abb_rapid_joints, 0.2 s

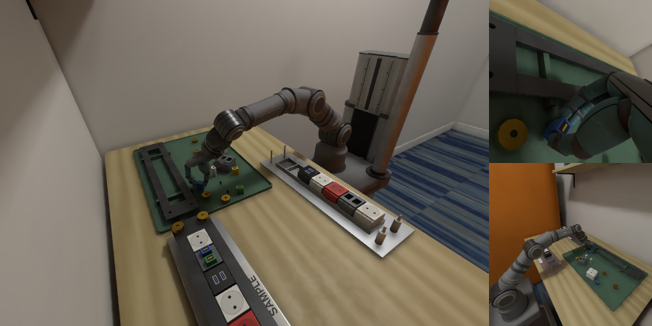R joints -8 42 1 52 -32 64 59, 652 10 32, 0 0 -100, 74 -68 0, 18, tips 13 22 104, 18 53 105, 4 52 106. Torso joints 356. Base. Camera 790 554 453, -40 -73 -55, -87 50 -3
MoveAbsJ [-7.8,41.9,0.6,52.2,-31.8,64.4,59.1], vmax, fine, tool0;
g_MoveTo 18.1;
Set_thumb [12.9,22.2,104.5];
Set_index [18.0,53.3,105.4];
Set_middle [3.6,52.4,105.6];
Set_torso [355.5];
Set_base [0.0,0.0,0.0];

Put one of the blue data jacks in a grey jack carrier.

MoveAbsJ [-7.8,41.9,0.6,52.3,-31.8,64.3,59.2], vmax, fine, tool0;
g_MoveTo 1.9;
Set_thumb [13.4,30.9,102.4];
Set_index [17.5,50.5,103.9];
Set_middle [3.5,49.3,104.1];
Set_base [0.1,0.0,0.0];
